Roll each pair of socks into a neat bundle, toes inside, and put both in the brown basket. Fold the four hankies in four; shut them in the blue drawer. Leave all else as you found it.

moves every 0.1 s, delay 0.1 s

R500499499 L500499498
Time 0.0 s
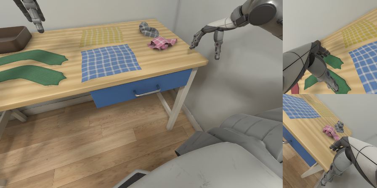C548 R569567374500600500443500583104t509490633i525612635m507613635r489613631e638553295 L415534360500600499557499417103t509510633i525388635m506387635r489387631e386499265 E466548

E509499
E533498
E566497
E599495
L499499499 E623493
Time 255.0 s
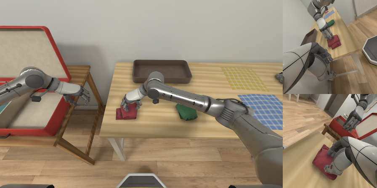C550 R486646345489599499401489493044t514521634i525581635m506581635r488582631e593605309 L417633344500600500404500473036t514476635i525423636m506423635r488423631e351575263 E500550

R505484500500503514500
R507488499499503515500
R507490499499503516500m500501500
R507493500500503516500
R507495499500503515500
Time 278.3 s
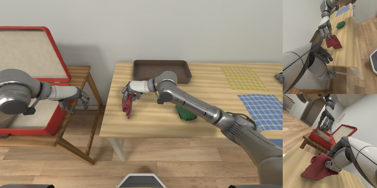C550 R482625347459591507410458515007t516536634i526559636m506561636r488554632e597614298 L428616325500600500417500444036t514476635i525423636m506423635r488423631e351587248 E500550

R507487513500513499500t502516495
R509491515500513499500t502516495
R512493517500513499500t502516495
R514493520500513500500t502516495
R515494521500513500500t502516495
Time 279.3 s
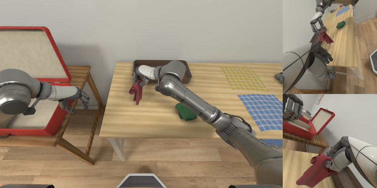C550 R495616370468592522426461556007t516536634i526558636m506561636r488553632e593617297 L428616325500600500417500444036t514476635i525423636m506423635r488423631e351587248 E500550

R517496521500512499500t502516495
R517497521501512499500t502516495
R516497521501512499500t502516495
R516498520500513499500t502516495
R516498519500514499500t502516495
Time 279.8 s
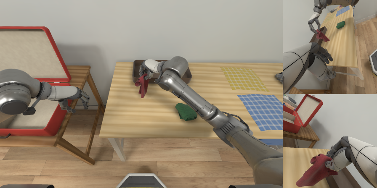C550 R504615382475593528440462570007t516536634i526558636m506561636r488553632e590618298 L428616325500600500417500444036t514476635i525423636m506423635r488423631e351587248 E500550

R514499517500514499500t502516495
R513499515499513500500t502516495
R513499514500513500500t502516495
R512499513500514499500t502516495
R511500513499514499500t502516495
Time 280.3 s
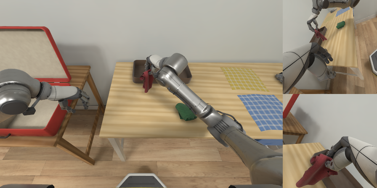C550 R511615392484593532459464584007t516537634i526558636m506561636r488553632e583619300 L428616325500600500417500444036t514476635i525423636m506423635r488423631e351587248 E500550

R511500513499514499500t502516495
R511500512500514499500t502516495
R511500510500514499500t502516495
R511500510500513500500t502516495
R509501508500511500500t502516495
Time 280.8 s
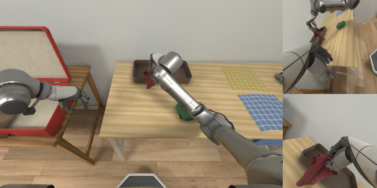C550 R517615399493594534482466592007t516537634i526558636m506561636r488553632e576620301 L428616325500600500417500444036t514476635i525423636m506423635r488423631e351587248 E500550

R506501505500509499500t502516495
R504500503500506499500t502516495
Rt502516495
Rt502516495
Rt502516495
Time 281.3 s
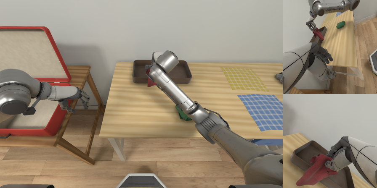C550 R520616402498594534492466594006t516537634i526558636m506561636r488553632e573620302 L428616325500600500417500444036t514476635i525423636m506423635r488423631e351587248 E500550

Rt502516495
Rt502516495
Rt502516495
Rt502516495m500494498
Rt502516495i498489496
Rt502516495
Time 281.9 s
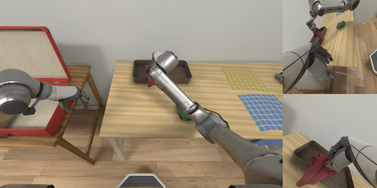C550 R520616402498594534492466594006t516537634i526558636m506561636r488553632e573620302 L428616325500600500417500444036t514476635i525423636m506423635r488423631e351587248 E500550

Rt502516495
Rt502517495
Rt502517495
Rt502517495
Rt502517494r500499499
Rt502517494
Rt502517494
Rt502517495
Rt502517495
Rt502517495
Rt502517494
Rt502517494m500494497
Rt502517494
Rt502517495
Rt502517495
R501497499500501501500t502517495
R501491499501502501500t502517494
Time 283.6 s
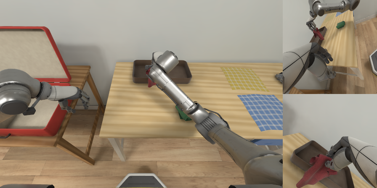C550 R520616402498594534493466594006t516537635i527557636m507560636r488552631e573620302 L428616325500600500417500444036t514476635i525423636m506423635r488423631e351587248 E500550

R501485498502503500500t502517494
R501482498503503500500t502517494
R501485498503503500500t502517494
R501492499t502517495
Rt502517495
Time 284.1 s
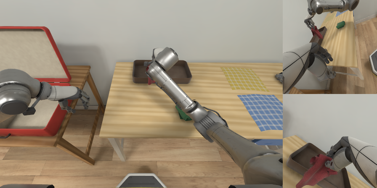C550 R520609401499593538497462593006t516537635i527557636m507561636r488552631e572619304 L428616325500600500417500444036t514476635i525423636m506423635r488423631e351587248 E500550

Rt502517495
Rt502517494
Rt502517494
Rt502517494
Rt502517495
Rt502517495
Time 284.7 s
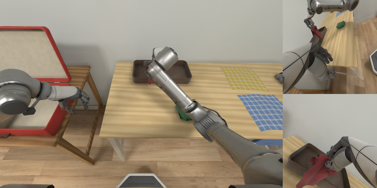C550 R520609402499593537497463593006t516537635i527557636m507561636r488552631e571618304 L428616325500600500417500444036t514476635i525423636m506423635r488423631e351587248 E500550

Rt502517495 B502500500
Rt502517494 B504500500
Rt502517494 B506500500
Rt502517494 B507500500
Rt502517494i496489496 B508500500
Rt502517495 B509500500
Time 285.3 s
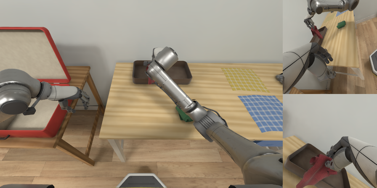C550 R520609402499593537497463593006t516537635i527558636m507561636r488552631e571618304 L428616325500600500417500444036t514476635i525423636m506423635r488423631e351587248 E500550

Rt502517495 B509500500
Rt502517495 B510500500
Rt502517495 B510500501
Rt502517495 B510500501
Rt502517495 B510500500
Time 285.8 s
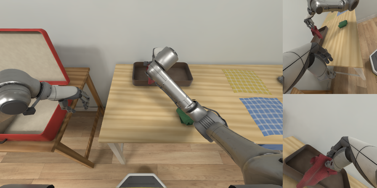C550 R520609402499593537497463593006t516537635i525558636m507560636r488552631e571618304 L428616325500600500417500444036t514476635i525423636m506423635r488423631e351587248 E500550

Rt502517495 B509500500
Rt502517495 B508500500
Rt502517495 B507500500
Rt502518495m499493498 B506500500
Rt502518494 B504500500
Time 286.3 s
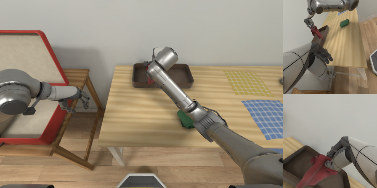C550 R520609401499593537497463593006t516537635i525558636m507561636r488552631e571618304 L428616325500600500417500444036t514476635i525423636m506423635r488423631e351587248 E500550

Rt502518494i498488496
Rt502518494 B501500500
Rt502518494 B502500500
Rt502519494m500493497 B505500500
Rt502519494 B507500500
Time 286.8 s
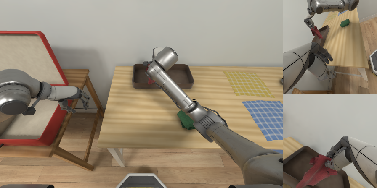C550 R520609402499593538497462593006t516537635i526557636m507560637r488552631e571619305 L428616325500600500417500444036t514476635i525423636m506423635r488423631e351587248 E500550

Rt502519494 B508500500
Rt502519494 B507500500
Rt502519494i497488496 B505500500
Rt502519494
Rt502519494
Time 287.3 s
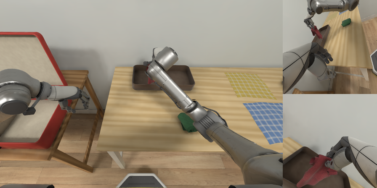C550 R520609401499593537497463593006t516536635i527556636m507560637r488552631e571618303 L428616325500600500417500444036t514476635i525423636m506423635r488423631e351587247 E500550

Rt502520494m499492497
R501499499t502520494i496489496
Rt502520494
Rt503521494i496489496
Rt503521494
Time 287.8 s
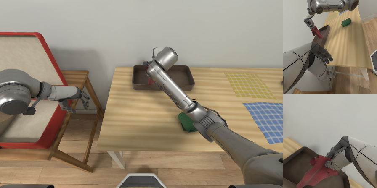C550 R520609402499593537497463593006t516535636i526555636m507559637r488552631e571618304 L428616325500600500417500444036t514476635i525423636m506423635r488423631e351587248 E500550

Rt503521494
Rt503521493
Rt503521493
Rt503521493m500492496
Rt503521493
Rt503521493
Rt503521493
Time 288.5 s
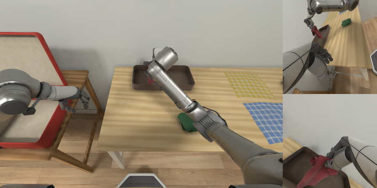C550 R520609402499593537497463593005t516536636i525555636m508559637r488552631e571618304 L428616325500600500417500444036t514476635i525423636m506423635r488423631e351587248 E500550

R501499499t503521493
R501499503t503521493
R501499508t503521494
R501499514t503521494
R501499518501501500500t503521493
R502499520t503521493
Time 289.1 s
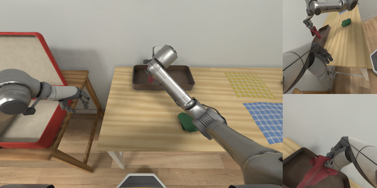C550 R520609408500593538498462593005t516536636i525555636m508559637r488552631e570616307 L428616325500600500417500444036t514476635i525423636m506423635r488423631e351587248 E500550

R502499520t503521493
R501499519502501501500t503521493
R501500519t503521493
R502500519t503521493
R502501519501501500500t503521493
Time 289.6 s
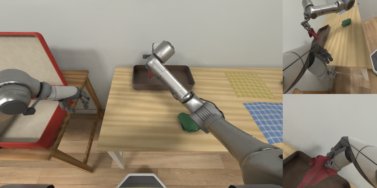C550 R520610419499592539499461592005t516536636i525555636m508559637r488552631e567611311 L428616325500600500417500444036t514476635i525423636m506423635r488423631e351587247 E500550

R502502519t503521493
R501502519502501500500t503521493
R501504518t503521493
R501508516t503521493
R501513512t503521493
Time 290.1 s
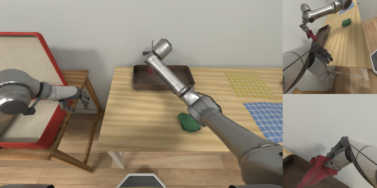C550 R520613430500592540500460592005t516536636i525555636m508559637r488552631e564606315 L428616325500600500417500444036t514476635i525423636m506423635r488423631e351587247 E500550

R501516509t503521493
R501518506501501500500t503521494i497488496e498499501
R502518504t503521494e503498501
R502515502t503521493e505497502
R501510501t503521493e504497502
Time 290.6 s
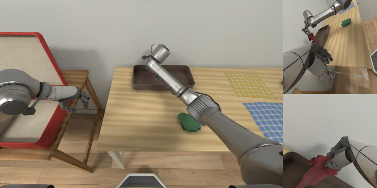C550 R520622434501591541501459591005t516536636i526556636m508559637r488552631e564606316 L428616325500600500417500444036t514476635i525423636m506423635r488423631e351587247 E500550

R501505500t503521493
Rt503521493
Rt503521493
Rt503521493
Rt503521493
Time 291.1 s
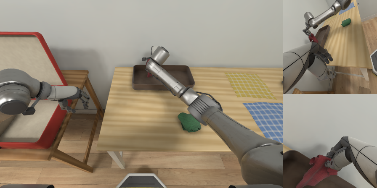C550 R520624434501591541501459591005t516536636i526556636m508559637r488552631e565606316 L428616325500600500417500444036t514476635i525423636m506423635r488423631e351587247 E500550

Rt503521493
R502498498t503521493
Rt503521493
Rt503521493
Rt503521493
Rt503521493
Rt503521493
Rt503521493
Rt503521493
R501497499502500500500t503521493
R501494499504500500500t503521493
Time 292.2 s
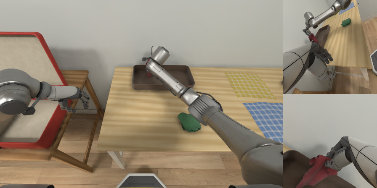C550 R520623434501591542501458591005t516536636i526556636m508559637r488552631e565606316 L428616325500600500417500444036t514476635i525423636m506423635r488423631e351587247 E500550

R501491499507500500500t503521493
R501489500511500500500t502521493
R501490501513500501500t502521493
R500495501513499501500t502521493
R501498502513499500500t502521493
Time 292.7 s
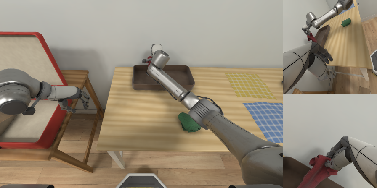C550 R520618436500581558501442581005t516536636i526556636m508559637r488552631e566610312 L428616325500600500417500444036t514476635i525423636m506423635r488423631e351587247 E500550

R501501503513500500500t502521493
R501502504514500500500t502521493
R501503505514500500500t502520493
R501503505512500500500t502520493
R501503504509500500500t502520493
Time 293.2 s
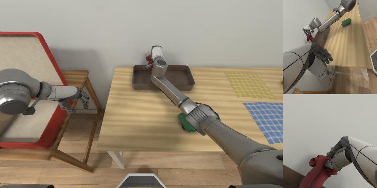C550 R521619439501565576501424565005t516537635i526556636m508559637r488552631e563614309 L428616325500600500417500444036t514476635i525423636m506423635r488423631e351587247 E500550

R500502502506499500500t502520493
Rt502520494
Rt502520494
R501498498500500501500t502520494
Rt502520493
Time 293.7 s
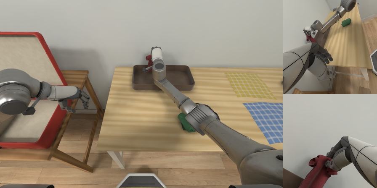C550 R520620440500562579500421562005t516536635i526556636m508559637r488552631e563614309 L428616325500600500417500444036t514476635i525423636m506423635r488423631e351587247 E500550

Rt502520493
Rt502520493
Rt502520494
Rt502520494
Rt502520494
Rt502520493
R501499498t502520493
R501501497499500500500t502520493
R501503496498500500500t502520494
R501506495497501500500t502520494
R501508493496501500500t502520494
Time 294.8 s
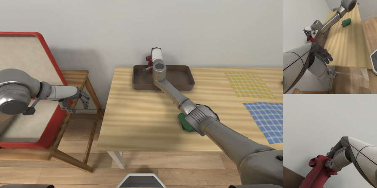C550 R520621439500563577500423563005t516536635i526556636m508559637r488552631e563615308 L428616325500600500417500444036t514476635i525423636m506423635r488423631e351587247 E500550

R501509492496500500500t502521493
R502509492496500500500t502521493
R502508492496501501500t502521493
R501508492495501501500t502521493
R501508491494500500500t502521493
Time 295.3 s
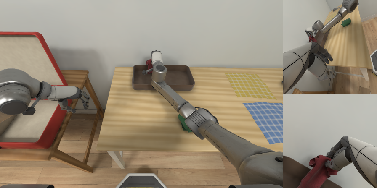C550 R520627436500569572502428569005t516536635i526556636m508559637r488552631e562618305 L428616325500600500417500444036t514476635i525423636m506423635r488423631e351587247 E500550

R501508491494500500500t502521493
R501507491495500500500t502521493
R501507491495500500500t502521493
R501507491494500500500t502521493e505498500
R501508491494500500500t502521494e507497502
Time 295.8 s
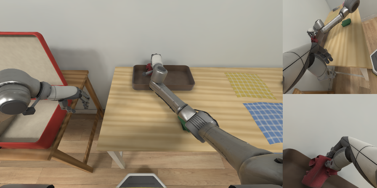C550 R520632431500577564501436577005t516536635i526556636m508559637r488552631e564620303 L428616325500600500417500444036t514476635i525423636m506423635r488423631e351587247 E500550

R501508492494500500500t502521494e507497503
R501508491494500500500t502521494e506497503
R501507491494500500500t502521493e504497502
R501508492493500500500t502521493e501498502
R501509492493500500500t502521493e500499502
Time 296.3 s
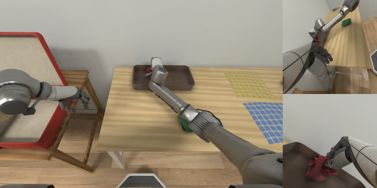C550 R520638426500583555501445583005t516536636i526556636m508559637r488552631e568619304 L428616325500600500417500444036t514476635i525423636m506423635r488423631e351587247 E500550

R501508492493500500500t502521493
R501508492493500500500t502521493
R501508492494500500500t502521493
R501508492494500500500t502521493
R501508492493501500500t503521493
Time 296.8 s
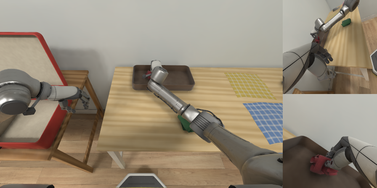C550 R520644422501590544501456590005t516536636i526556636m508559636r488552631e568619303 L428616325500600500417500444036t514476635i525423636m506423635r488423631e351587247 E500550

R500508492493500500500t503521493
R500509492493500500500t503521493
R501509493493500501500t503521493
R501508493493500501500t503521493
R501507494494500500500t503521493
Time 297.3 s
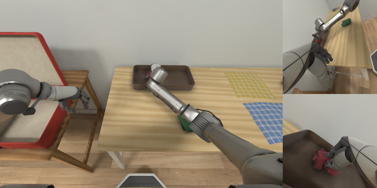C550 R520649418500595532501468595005t516536636i526556636m508559636r488552631e568619304 L428616325500600500417500444036t514476635i525423636m506423635r488423631e351587247 E500550

R501505495496500500500t503521493
Rt503521493
Rt503521493
Rt503521493
Rt503521493
Rt503521493
Rt503521493
Rt503521493
Rt503521493
Rt503521493
Rt503521493
Rt503521493
Rt503521493
Rt503521493
Rt503521493
Rt503521493
Rt503521493
Rt503521493
Rt503521493
Rt503521493
Rt503521493
R500500499t503521493
R500502500499500500500t503521493
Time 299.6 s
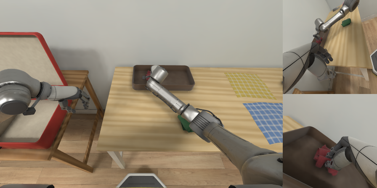C550 R520651417500596528502472596005t516536636i526556636m508559636r488552631e567619304 L428616325500600500417500444036t514476635i525423636m506423635r488423631e351587248 E500550

R501503501t503521493
R501505501498500500500t503521493
R500505501498499500500t503521493
R501505501498499500500t503521493
R501505501t503521493
